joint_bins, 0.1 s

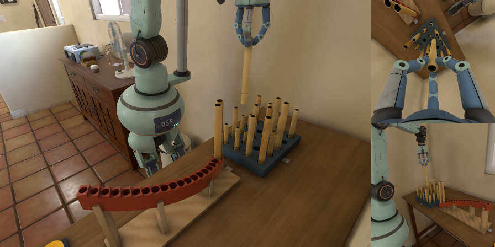R joints -18 -1 100 -2 74 -99, 381 118 393, 0 0 -100, -46 89 0, 14, tips 0 -17 146, 12 7 145, -12 7 145. Torso joints 287. Base. Camera 780 -421 520, -69 50 -52, 62 79 -7

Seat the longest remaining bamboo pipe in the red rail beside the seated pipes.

140 133 124 129 128 116 0 128 128 128 128 128 128 128 128 128 128 128 128 128
